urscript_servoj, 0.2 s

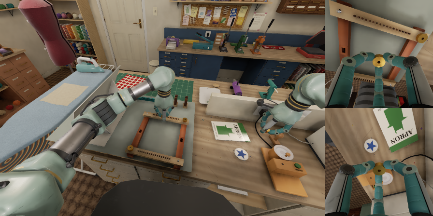R joints 63 62 -53 95 124 -125 128, 491 -411 1080, 4 7 -100, 57 -82 -3, 23, tips 0 -19 146, 17 10 146, -18 10 147. L joints 69 12 -63 78 114 -134 -125, 558 51 1034, 0 0 -100, 62 -78 0, 23, tips 0 19 146, 16 -9 146, -17 -10 145. Torso joints 503. Base. Head 7 44. Camera 108 7 1541, 71 8 -70, 11 -99 0
servoj([1.1043, 1.0744, -0.9187, 1.6609, 2.1689, -2.1752, 2.2268]) # right
rq_move(214) # right
set_thumb([0.000, -0.019, 0.146]) # right
set_index([0.017, 0.010, 0.146]) # right
set_middle([-0.018, 0.010, 0.147]) # right
servoj([1.2045, 0.2086, -1.1016, 1.3542, 1.9882, -2.3401, -2.1800]) # left
rq_move(215) # left
set_thumb([0.000, 0.019, 0.146]) # left
set_index([0.016, -0.009, 0.146]) # left
set_middle([-0.017, -0.010, 0.145]) # left
set_torso([0.503])
set_base([0.000, 0.000, 0.0000])
set_head([0.1139, 0.7753])

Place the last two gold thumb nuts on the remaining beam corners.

servoj([1.0705, 1.0228, -0.9319, 1.7902, 2.1579, -2.1278, 2.2743]) # right
rq_move(240) # right
set_thumb([0.000, -0.011, 0.143]) # right
set_index([0.006, 0.004, 0.140]) # right
set_middle([-0.006, 0.005, 0.142]) # right
servoj([1.1969, 0.2480, -1.0573, 1.2518, 1.9151, -2.2951, -2.1706]) # left
rq_move(241) # left
set_thumb([0.000, 0.010, 0.142]) # left
set_index([0.006, -0.004, 0.141]) # left
set_middle([-0.007, -0.004, 0.140]) # left
set_base([0.000, 0.000, -0.0006])
